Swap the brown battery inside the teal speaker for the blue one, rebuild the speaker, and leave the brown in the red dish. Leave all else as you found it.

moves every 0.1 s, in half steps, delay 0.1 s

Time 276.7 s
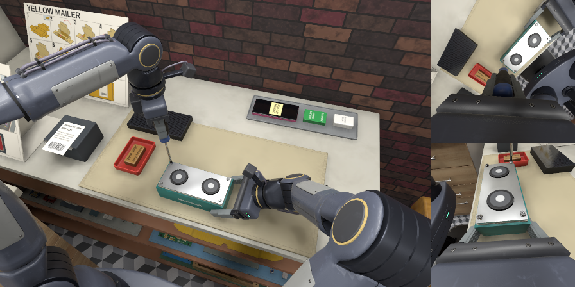C552 R494680348423558527533500594090e544584283 L462633368500600500519500402029e404571315

L500508500500604500500
L499508498500604500500
L501508497500608500500
L501508497500606500500
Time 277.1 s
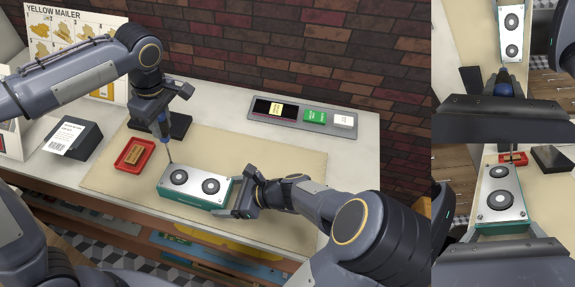C552 R494680348423558527533500594090e544584283 L462633368500600500436500423029e402572318

L501508497500606500500
L499508498500606500500
L499508498500608500500
L499508498500606500500
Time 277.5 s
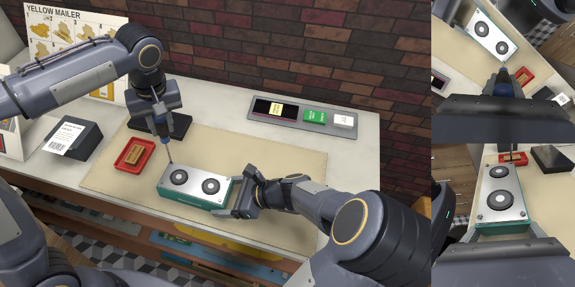C552 R494680348423558527533500594090e544584283 L463633368500600500402500481029e401572319

L498510497500606500500
L498510497500606500500
L498510497501606502500
L498510497501604502500
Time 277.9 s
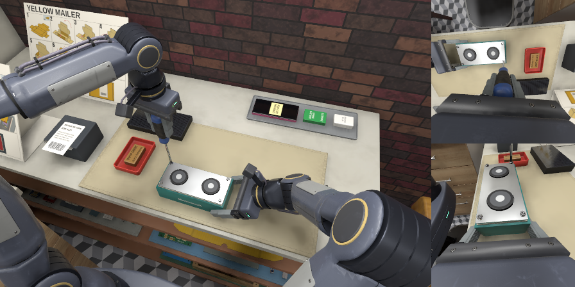C552 R494680348423558527533500594090e544584283 L463633368500600500418500557029e400573320

L496510498498604501500
L496510498498606501500
L496510498500608500500
L496510498500606500500
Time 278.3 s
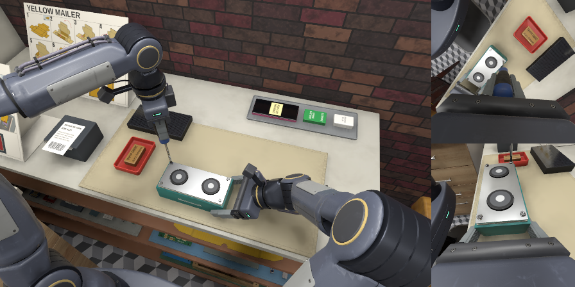C552 R494680348423558527533500594090e544584283 L462633368500600500490500600029e398574322

L497510499500608500500e490510517
L497510499500606500500e490512517
L496510501500604500500e490510514
L496508501500596500500
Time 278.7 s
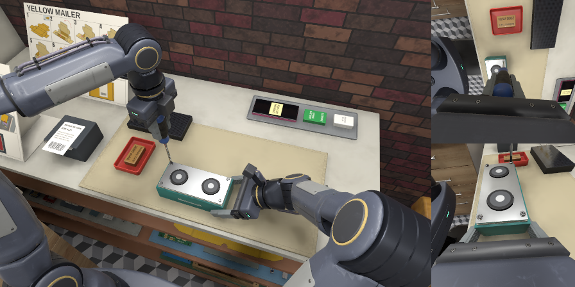C552 R494680348423558527533500594090e544584283 L462633367500600500557500582029e397575324

L497502499500560500500
L497494499500516500500
L499492498500464500500
L501494497501420502500
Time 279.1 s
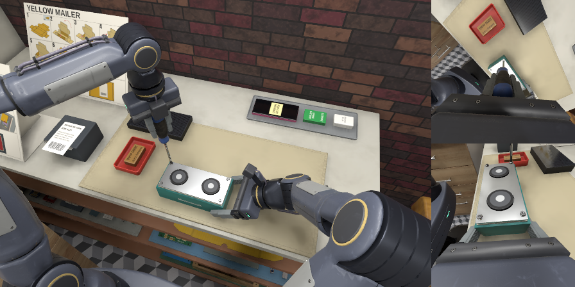C552 R494680348423558527533500594090e544584283 L462632368500600499586500551029e396576326

L501498497501402502500
L501498497502396499500
L501498497502396499500
L501498497500396500500
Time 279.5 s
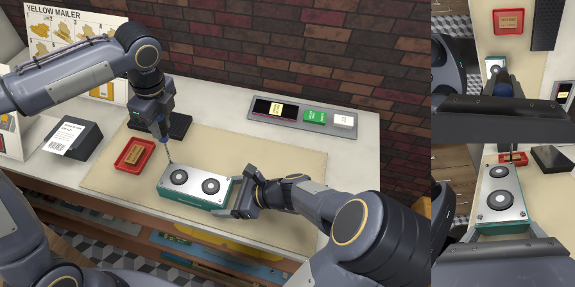C552 R494680348423558527533500594090e544584283 L462632368500600500535500594029e397575323

L500498500500398500500
L500498500500398500500
L500498500500396500500
L500498500502398499500
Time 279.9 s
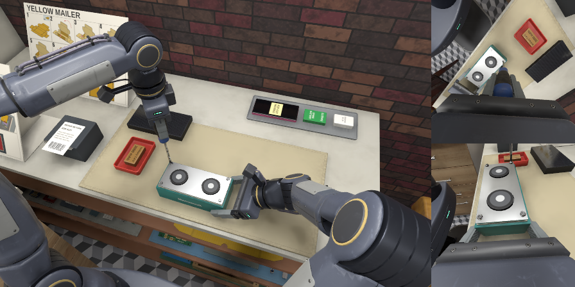C552 R494680348423558527533500594090e544584283 L462632368499600500458500591029e399574322

L500498500502398499500
L499500498500396500500
L500500500500396500500
L500498500500396500500
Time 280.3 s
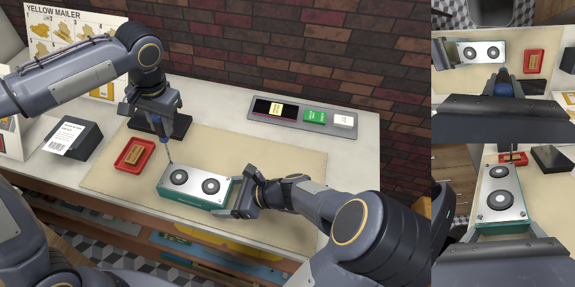C552 R494680348423558527533500594090e544584283 L462632368500600500406500535029e401573320

L497498499500396500500
L497498499502396499500
L497498499502398499500
L497498499500398500500
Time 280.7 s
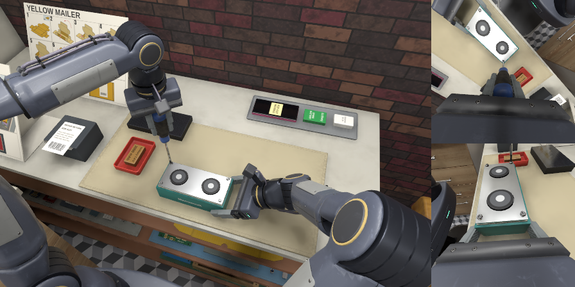C552 R494680348423558527533500594090e544584283 L462632369500600500409500458029e402572318

L497498499500400500500
L499498498502398499500
L498498497502398499500
L496500498500398500500
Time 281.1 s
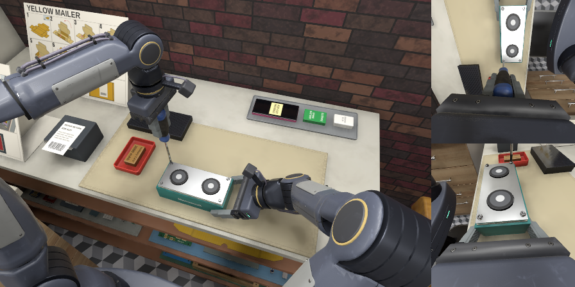C552 R494680348423558527533500594090e544584283 L462632369500600500475500403029e404571316

L496500498500398500500
L498500497500404500500
L498506497500442500500
L499512498
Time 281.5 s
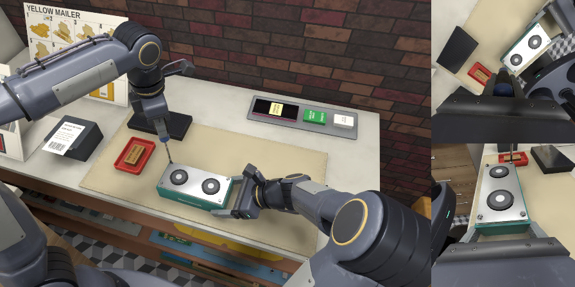C552 R494680348423558527533500594090e544584283 L462632368500600500540500409029e405570314

L499510498500496500500
hold
hold
L499510498500548500500
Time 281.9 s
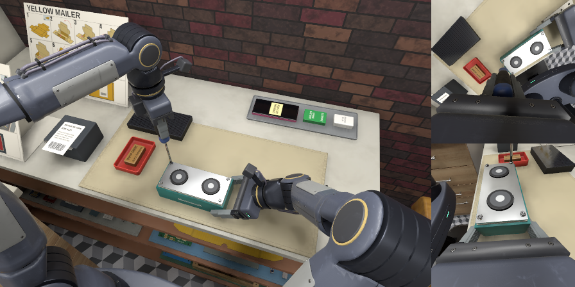C552 R494680348423558527533500594090e544584283 L462633368500600500549500413029e405570314

L500510500500594500500e490506514
L500510500500608500500
L500510500500614500500
L499510498500614500500
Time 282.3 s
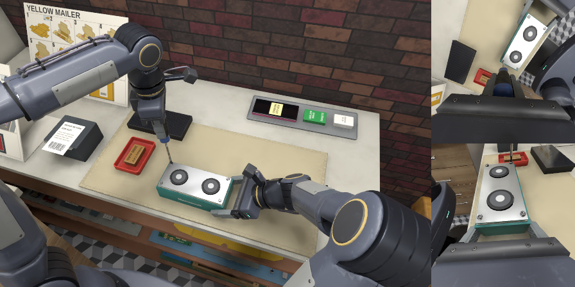C552 R494680348423558527533500594090e544584283 L462633369500600500487500401029e403571316

L501510497500614500500
L501510497500612500500
L501510497500612500500
L499510498500614500500
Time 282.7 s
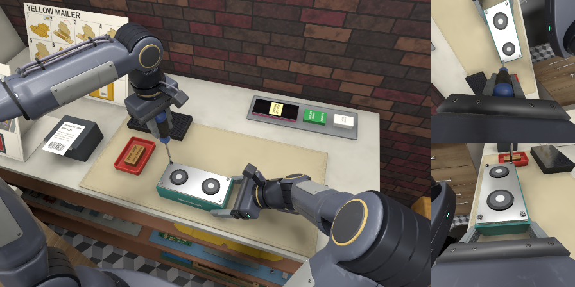C552 R494680348423558527533500594090e544584283 L462633368500600500417500444029e402572318

L499510498498614501500
L499510498498614501500
L498510497500612500500
L498510497500614500500
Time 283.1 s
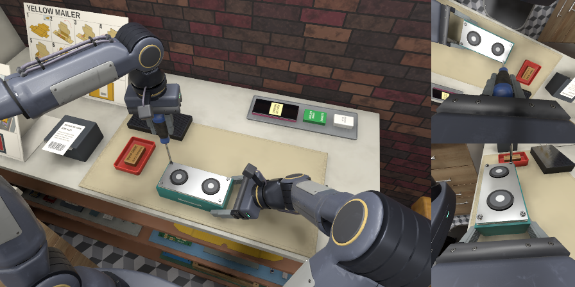C552 R494680348423558527533500594090e544584283 L463633368500600500403500524029e401573320

L498510497500610500500
L498510497501612502500
L498510497501614502500
L496510498500614500500
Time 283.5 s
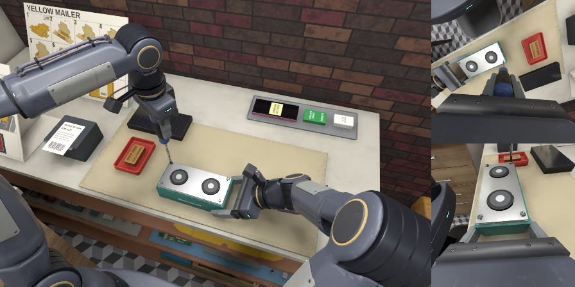C552 R494680348423558527533500594090e544584283 L463633368500600500443500582029e399573321

L496510498498614501500
L496510498500612500500e488510518
L496510498500606500500
L497510499500566500500
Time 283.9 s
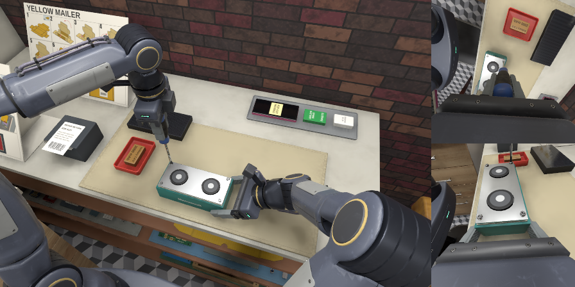C552 R494680348423558527533500594090e544584283 L462633367500600500523500597029e397575323

L497510499500528500500
hold
hold
L499508498501490502500
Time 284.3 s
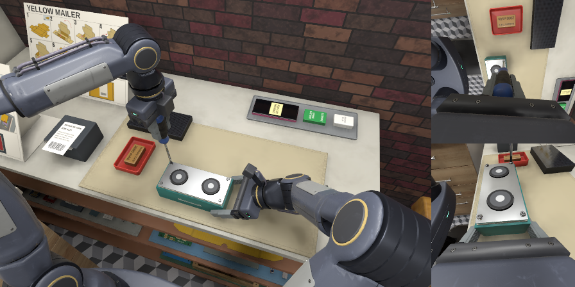C552 R494680348423558527533500594090e544584283 L462633367501600500549500587029e396575324

L500502500501480502500
L500488500500484500500
L505474497
L527472484
